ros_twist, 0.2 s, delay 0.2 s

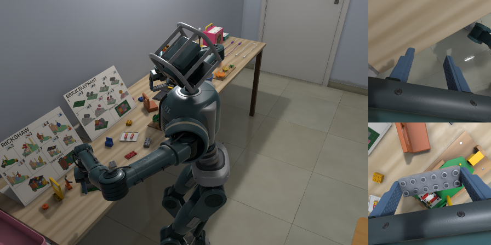R 204 -538 213, 12 -24 -96, -89 -46 1, 95. L 448 204 130, -1 2 -100, -96 -27 0, 50. Base. Camera 36 1194 1194, 1 -81 -59, -100 0 -2

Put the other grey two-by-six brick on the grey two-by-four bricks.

right_twist: {linear: {x: 0.116, y: 0.214, z: -0.024}, angular: {x: 0.03, y: 0.01, z: 0.31}}
right_gripper: {position: 0.085}
left_twist: {linear: {x: 0.000, y: 0.000, z: 0.000}, angular: {x: 0.00, y: 0.00, z: 0.00}}
left_gripper: {position: 0.050}
cmd_vel: {linear: {x: 0.000, y: 0.000}, angular: {z: 0.00}}
